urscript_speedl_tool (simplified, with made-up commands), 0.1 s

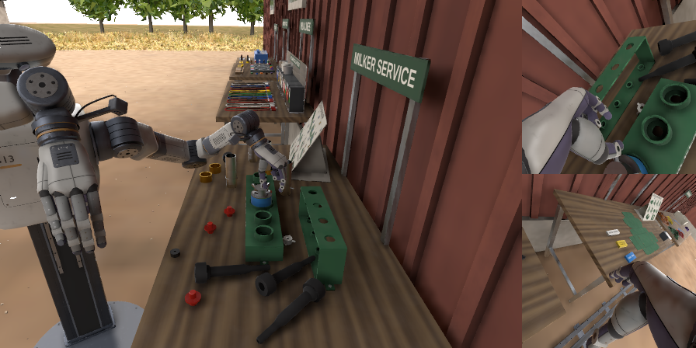R -278 312 455, 0 100 0, 53 0 -85, 96, tips 15 -12 123, 21 106 124, 4 106 125, -13 107 122, -28 104 102. L 47 485 927, 3 100 -6, -89 6 46, 24, tips 15 -19 124, 15 -73 125, 6 -44 74, -10 -41 66, -21 -39 60. Base. Camera 641, 1 43 90, 100 -1 0

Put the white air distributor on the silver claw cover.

right: speedl(in_tool([0.000, 0.000, 0.000, 0.00, 0.00, 0.00]), a=5)
right: rq_move(0)
right: set_thumb([0.000, 0.000, 0.000])
right: set_index([0.000, 0.000, 0.000])
right: set_middle([0.000, 0.000, 0.000])
right: set_ring([0.000, 0.000, 0.000])
right: set_little([0.000, 0.000, 0.000])
left: speedl(in_tool([0.047, -0.103, 0.042, 0.06, -0.13, 1.00]), a=5)
left: rq_move(188)
left: set_thumb([0.000, 0.000, 0.000])
left: set_index([0.000, 0.000, 0.000])
left: set_middle([0.000, 0.000, 0.000])
left: set_ring([0.000, 0.000, 0.000])
left: set_little([0.000, 0.000, 0.000])
set_base([0.000, 0.000, 0.00])
